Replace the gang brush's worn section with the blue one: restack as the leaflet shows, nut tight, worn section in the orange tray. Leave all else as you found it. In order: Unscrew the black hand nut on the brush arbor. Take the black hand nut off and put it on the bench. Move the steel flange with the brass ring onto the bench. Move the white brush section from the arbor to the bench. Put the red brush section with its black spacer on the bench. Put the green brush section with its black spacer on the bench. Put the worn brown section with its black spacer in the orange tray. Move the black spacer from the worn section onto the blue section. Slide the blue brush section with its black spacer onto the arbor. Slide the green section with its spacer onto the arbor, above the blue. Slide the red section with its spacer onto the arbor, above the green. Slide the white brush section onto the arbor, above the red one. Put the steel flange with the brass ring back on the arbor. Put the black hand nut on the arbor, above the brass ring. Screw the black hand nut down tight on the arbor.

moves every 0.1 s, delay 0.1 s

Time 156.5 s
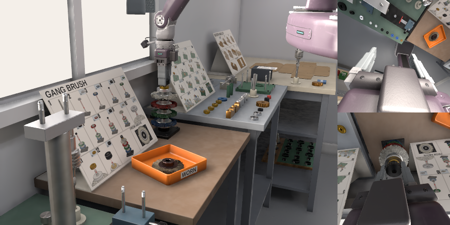C518 R494580589500600500467500406041e535472563 L487509405500600499509501600094e547419417

hold
R501500499500500500514
hold
hold
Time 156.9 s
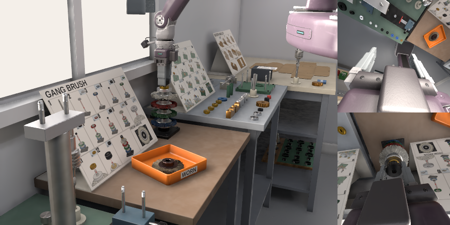C518 R494580589500600500467500406055e535473563 L487509404500600499509501600094e547419417

hold
R502498499500497500500
R502498499500486500500
R501499499500473500500
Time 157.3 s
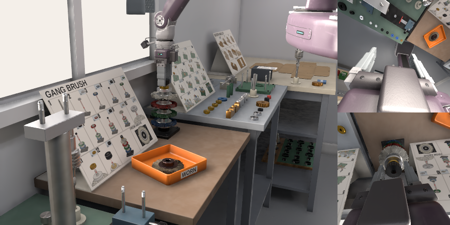C518 R494580589500600500475500403055e535472563 L487509404500600499509501600094e547419417

R501499500500459500500
R501499500500449500500
R501498500500445500500e498498502 Le499501500
R501498499500444500500
